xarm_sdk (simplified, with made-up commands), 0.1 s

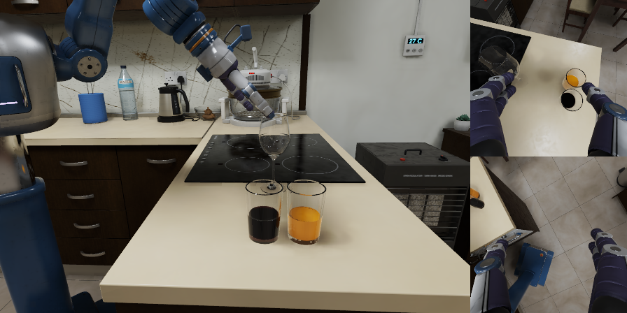R 570 -214 1290, 35 21 -91, 33 -94 -9, 126, tips 0 -75 146, 12 74 147, -12 74 147. L 571 409 1147, 33 57 -75, 85 -53 -2, 107, tips 0 63 146, 12 -61 147, -12 -61 147. Camera 962 5 1222, -72 62 -31, 66 75 -2
right.set_servo_cartesian([570.1, -214.2, 1289.9, -174.4, -23.3, 17.4])
right.set_gripper_position(850)
right.move_thumb(0.0, -74.9, 145.6)
right.move_index(11.5, 73.6, 146.7)
right.move_middle(-11.5, 73.6, 146.7)
left.set_servo_cartesian([570.6, 408.7, 1147.3, -178.4, -41.3, 57.2])
left.set_gripper_position(723)
left.move_thumb(0.0, 63.0, 145.5)
left.move_index(11.5, -61.4, 146.9)
left.move_middle(-11.5, -61.5, 146.9)

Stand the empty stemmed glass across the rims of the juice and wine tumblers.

right.set_servo_cartesian([570.0, -213.2, 1290.2, -174.5, -23.3, 17.4])
left.set_servo_cartesian([535.8, 441.8, 1152.8, -178.5, -44.9, 65.2])
left.set_gripper_position(726)
left.move_thumb(0.0, 63.1, 145.5)
left.move_index(11.5, -61.7, 146.8)
left.move_middle(-11.5, -61.8, 146.8)
